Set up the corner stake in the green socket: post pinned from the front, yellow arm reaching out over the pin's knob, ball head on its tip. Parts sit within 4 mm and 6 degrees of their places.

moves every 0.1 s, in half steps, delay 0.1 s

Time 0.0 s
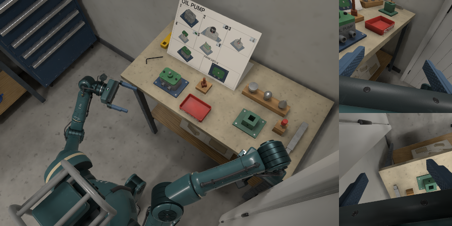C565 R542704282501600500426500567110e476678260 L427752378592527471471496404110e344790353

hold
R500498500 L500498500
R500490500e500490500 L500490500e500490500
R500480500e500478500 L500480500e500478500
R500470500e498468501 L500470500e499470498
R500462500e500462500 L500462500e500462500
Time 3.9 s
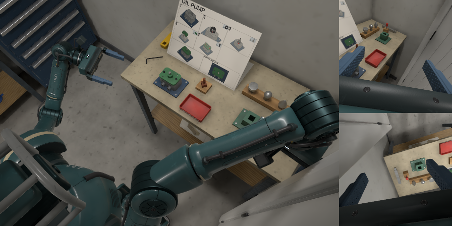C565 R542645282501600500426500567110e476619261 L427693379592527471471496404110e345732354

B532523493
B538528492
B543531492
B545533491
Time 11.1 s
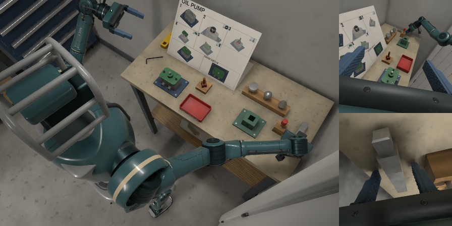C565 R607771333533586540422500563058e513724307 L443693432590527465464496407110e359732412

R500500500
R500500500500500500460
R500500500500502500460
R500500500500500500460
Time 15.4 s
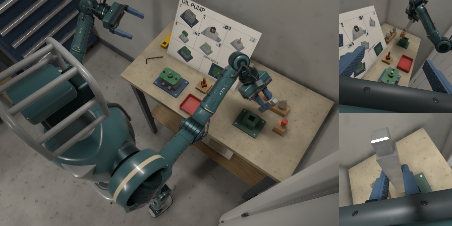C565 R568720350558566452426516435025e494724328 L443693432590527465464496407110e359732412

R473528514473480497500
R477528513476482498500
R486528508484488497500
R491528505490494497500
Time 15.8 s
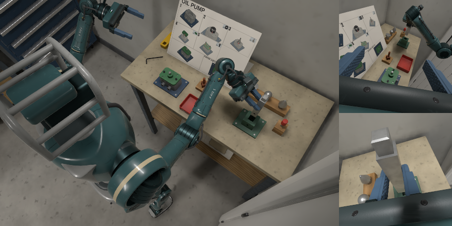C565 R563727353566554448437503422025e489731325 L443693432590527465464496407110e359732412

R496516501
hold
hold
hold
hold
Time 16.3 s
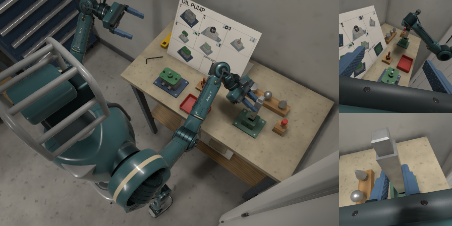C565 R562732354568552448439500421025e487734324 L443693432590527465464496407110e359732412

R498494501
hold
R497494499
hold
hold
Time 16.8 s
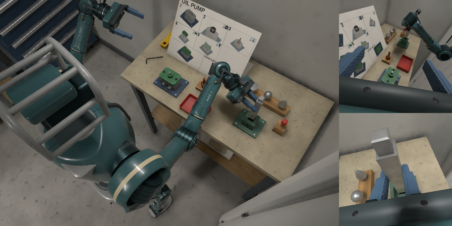C565 R562732354568552448439500421025e487733324 L443693432590527465464496407110e359732412

hold
R498504501499502498500
R497512499
R497514499
R499514498
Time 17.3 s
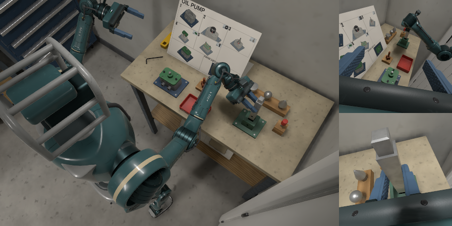C565 R562733353568552447438500421025e487734323 L443693432590527465464496407110e359732412

R499512498
R498510501
R498504501499502498500
hold
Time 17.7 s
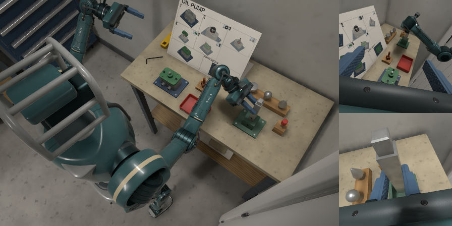C565 R562737353568552447438501421025e486735322 L443693432590527465464496407110e359732412

hold
R498510501
R498528501497500499500
R498540501
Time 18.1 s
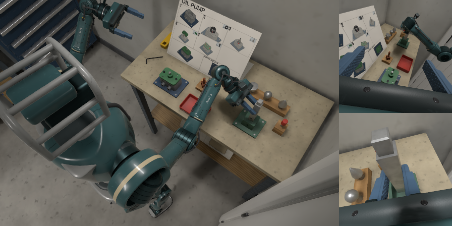C565 R562738353567551447438501422025e486735322 L443693432590527465464496407110e359732412

R498540501497500499500
R498530501
R497518499
hold
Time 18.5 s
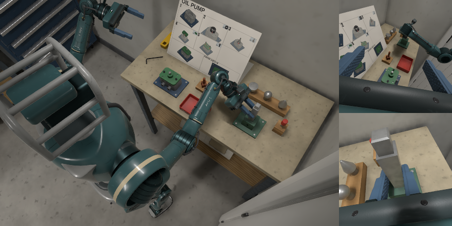C565 R562747353568550446438500422025e485737321 L443693432590527465464496407110e359732412

R499500498498500501500
hold
hold
R499502498500500500533
hold
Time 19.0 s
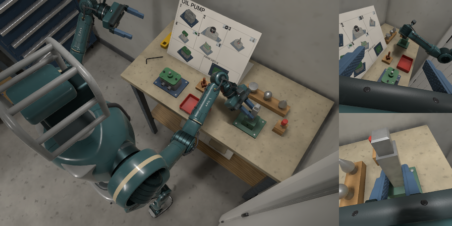C565 R562748353568551446438500422025e485737321 L443693432590527465464496407110e359732412

hold
R500502500498500501500
hold
hold
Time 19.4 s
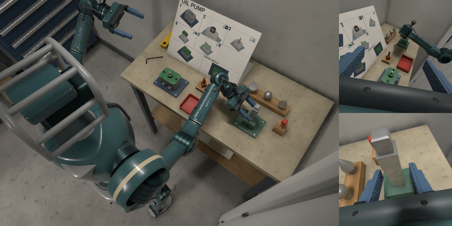C565 R562749353568551446438500422054e485737321 L443693432590527465464496407110e359732412

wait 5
R501500502
hold
hold
hold
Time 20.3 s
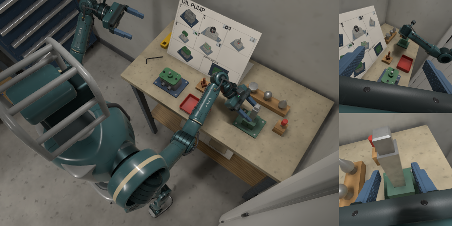C565 R562749353567550446438500422058e485737321 L443693432590527465464496407110e359732412

R486490509
R472478523
R467460536504504500500
R470446539510508503500
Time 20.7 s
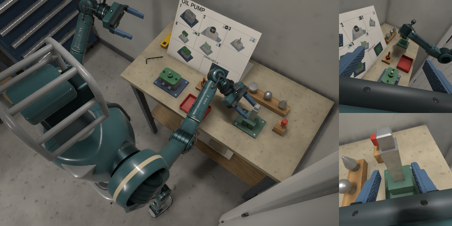C565 R558745357567551446438500422058e484736322 L443693432590527465464496407110e359732412

R497440531519514504500
R528442517527520503492
R542444510529524504500
R542446510529524504500
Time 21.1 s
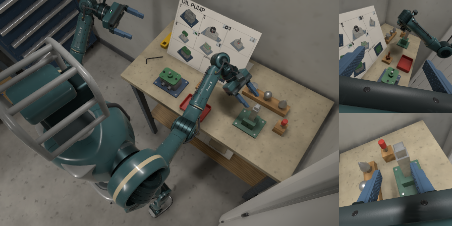C565 R559733363560561447429510431050e486726331 L443693432590527465464496407110e359732412

R540448509531522503500
R539452507531522503500
R538458505531522503500
R536464504529522502500
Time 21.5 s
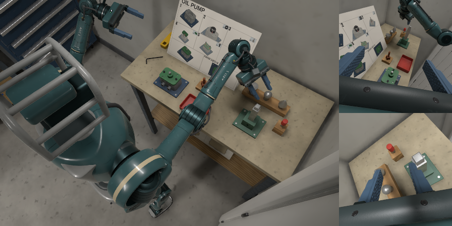C565 R568721364549574453417522448050e495710335 L443693432590527465464496407110e359732412

R532470501529522502500
R529474498531522503500
R530480495531522503500
R528484494529522504500
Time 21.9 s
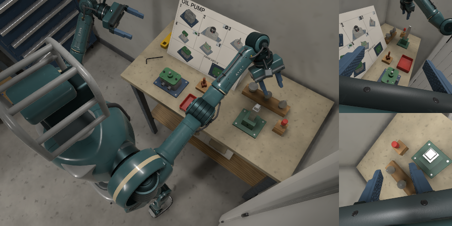C565 R575715364540585464409529469050e502697335 L443693432590527465464496407110e359732412

R526490490529522504500
R524496489531524503500
R523500487531524503500
R520504486529522502500
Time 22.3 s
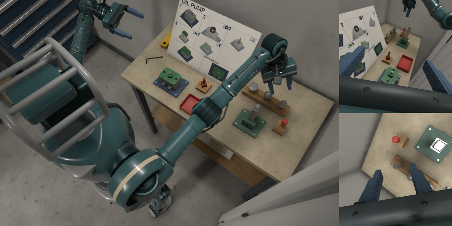C565 R580713362532592478405531493050e507692332 L443693432590527465464496407110e359732412

R519510482529522502500
R516516479529522504500
R515520477529522504500
R514526475529522504500
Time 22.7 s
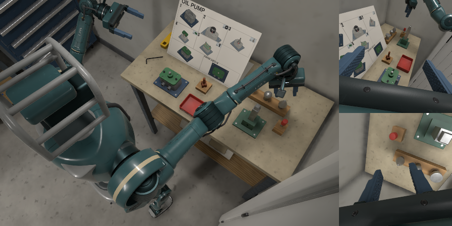C565 R584716358527596495405527516050e509695330 L443693432590527465464496407110e359732412

R511530472529522504500
R510534470529524502500
R508540469529524502500e486540497
R506546466529522504500e484538497
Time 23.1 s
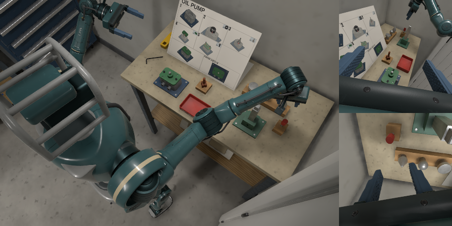C565 R587723352525596512409519538050e508704328 L443693432590527465464496407110e359732412

R506550464529522504500
R505554462529522504500
R504556466527520503500
R507558474524518502500
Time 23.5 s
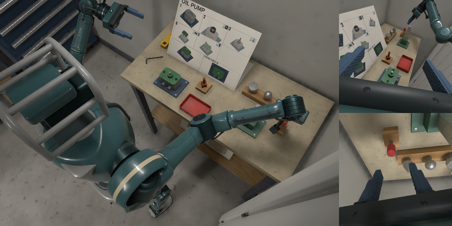C565 R588735344526592530417505555050e505713327 L443693432590527465464496407110e359732412

R509550490515512501500
R508538505
R505520507
R501508502
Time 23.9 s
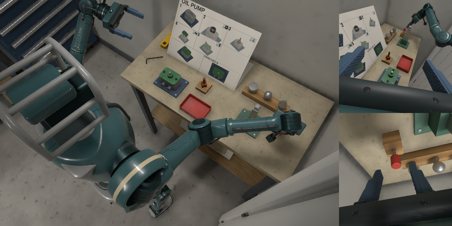C565 R590744343527589536421499561050e503718325 L443693432590527465464496407110e359731412

hold
hold
R504512505
R506524511
R509532512
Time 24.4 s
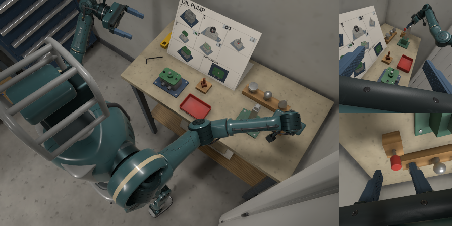C565 R590746343528589536421500561050e503719324 L443693432590527465464496407110e359731412

R509532512499502498500
R509528512
R506522511
R503512503
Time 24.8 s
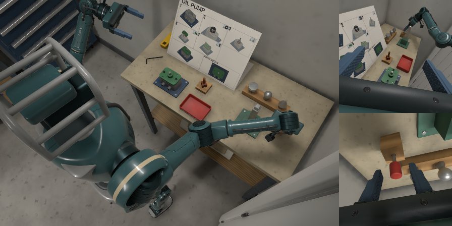C565 R592753346528589535421500562050e503720323 L443693432590527465464496407110e359731412

hold
R500500500
R501500502500500500460
R501500502500500500460
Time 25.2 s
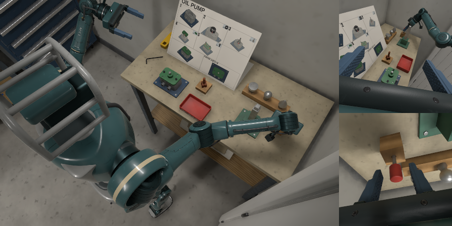C565 R593754346528589535421500562050e503720323 L443693432590527465464496407110e359731412

R500500500500500500460
R499500498500500500461
R500500500
hold
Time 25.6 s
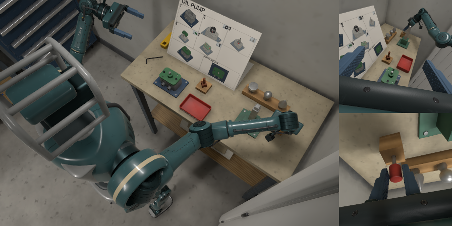C565 R593754346528589535421500562022e503720323 L443693432590527465464496407110e359731412

hold
hold
R500480500
R500458500
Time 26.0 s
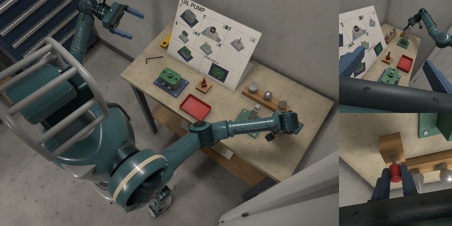C565 R593754346528589535421500562020e503720323 L443693432590527465464496407110e359731412

R500440500
R500430500
R500424500e513462512
R500428500501502502500e513460512
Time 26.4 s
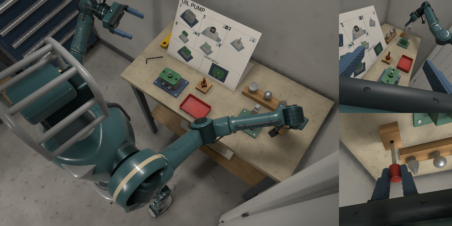C565 R593740346529589535422501562020e505716325 L443693432590527465464496407110e359731412

R497454493507510508500
R496480484512518515500
R497498480516524520500
R495504481517526521500
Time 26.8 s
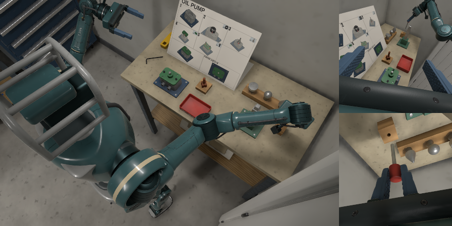C565 R592731344525589538428490569020e507710326 L443693432590527465464496407110e359732412

R493506481517526521500
R492504479514526520500
R492506479514526520500
R493508481516526520500
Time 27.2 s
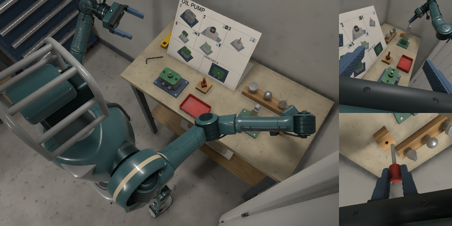C565 R590733340519587545446471579020e509708325 L443693432590527465464496407110e359731412

R492508484517526521500
R492506484517526521500
R490506485516526520500
R488508485516526520500
